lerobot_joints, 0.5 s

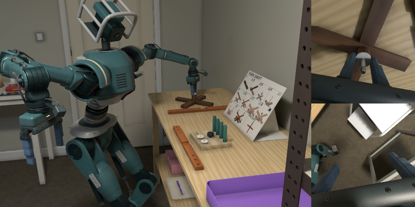R joints 45 123 -53 84 113 -89 -31, 196 -670 274, 0 0 -100, 0 -100 0, 110. L joints 67 98 -88 71 100 -69 -37, 278 695 73, 4 2 -100, -15 -99 -2, 33. Torso joints 367. Base. Camera 781 -1296 659, -35 89 -31, 93 36 -3
{"right_j1.pos": 44.8, "right_j2.pos": 122.8, "right_j3.pos": -53.3, "right_j4.pos": 84.1, "right_j5.pos": 112.9, "right_j6.pos": -89.0, "right_j7.pos": -31.3, "right_grip.pos": 100, "left_j1.pos": 66.6, "left_j2.pos": 98.1, "left_j3.pos": -87.6, "left_j4.pos": 71.3, "left_j5.pos": 100.3, "left_j6.pos": -69.3, "left_j7.pos": -37.2, "left_grip.pos": 30, "t1.pos": 366.7, "forward.pos": 0.0, "left.pos": 0.0, "turn_left.pos": 0.0}

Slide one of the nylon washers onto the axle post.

{"right_j1.pos": 44.8, "right_j2.pos": 122.9, "right_j3.pos": -53.2, "right_j4.pos": 84.1, "right_j5.pos": 112.9, "right_j6.pos": -89.1, "right_j7.pos": -31.2, "right_grip.pos": 100, "left_j1.pos": 66.6, "left_j2.pos": 97.9, "left_j3.pos": -87.6, "left_j4.pos": 70.9, "left_j5.pos": 100.4, "left_j6.pos": -69.1, "left_j7.pos": -37.5, "left_grip.pos": 25, "t1.pos": 366.7, "forward.pos": 0.0, "left.pos": 0.0, "turn_left.pos": 0.0}
